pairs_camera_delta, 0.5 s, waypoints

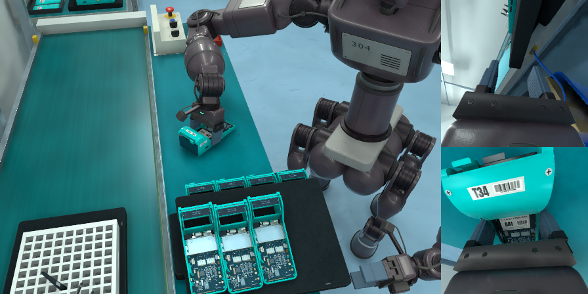R -48 -42 1276, -11 82 56, -76 -44 49, 78. L 325 298 917, -98 13 -13, -5 51 86, 56. Camera 859, 0 -74 -68

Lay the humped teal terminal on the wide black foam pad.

R: position x=+54 y=-17 z=-86 rotation rx=-2.4 ry=-3.5 rz=-2.0 grip=-10 | L: position x=+0 y=+0 z=+0
